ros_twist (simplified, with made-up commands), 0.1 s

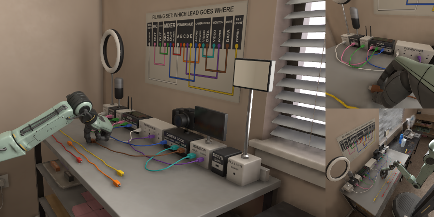R 476 161 819, -14 50 -85, 97 23 -3, 11, tips 19 34 149, 21 77 150, 8 52 89, -13 48 80. Base. Camera 209 -1006 1217, 44 87 -22, 89 -45 3

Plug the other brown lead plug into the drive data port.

twist: {linear: {x: 0.000, y: 0.000, z: 0.000}, angular: {x: 0.00, y: 0.00, z: 0.00}}
gripper: {position: 0.006}
thumb: {thumb_x: -0.001, thumb_y: 0.024, thumb_z: 0.000}
index: {index_x: 0.001, index_y: -0.030, index_z: 0.000}
middle: {middle_x: 0.000, middle_y: 0.000, middle_z: 0.000}
ring: {ring_x: 0.000, ring_y: 0.000, ring_z: 0.000}
cmd_vel: {linear: {x: 0.000, y: 0.000}, angular: {z: 0.00}}
